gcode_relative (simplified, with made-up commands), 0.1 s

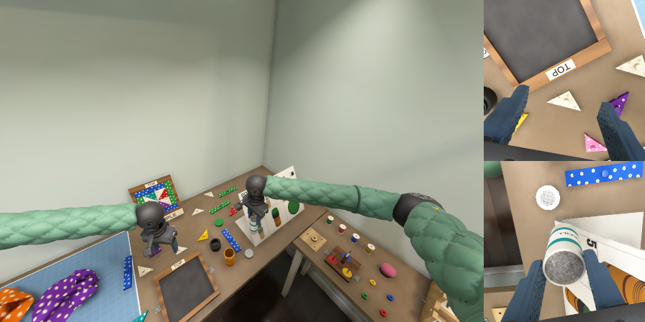R 630 2 1012, 0 0 -100, 65 76 0, 39. L 469 351 992, 0 0 -100, 0 100 0, 70. Base. Camera 152 13 1645, 83 8 -55, 10 -100 0

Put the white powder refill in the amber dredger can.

T1 G91 G1 X-16.2 Y17.2 Z-0.9 A0.0 B-0.1 C0.2 S35.3
